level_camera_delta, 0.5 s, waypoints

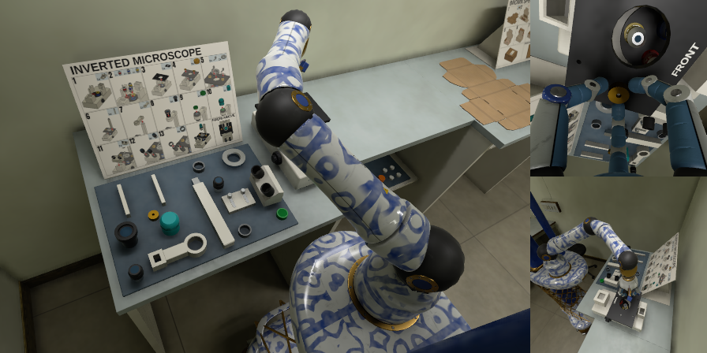R 115 605 718, -1 100 0, 32 0 -95, 29, tips 0 -23 146, 19 11 146, -20 11 146. Base. Camera 754, 11 78 62, 99 -14 0

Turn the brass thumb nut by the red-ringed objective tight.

R500493499501391500504t500498500i502501501m500500500 B500500500
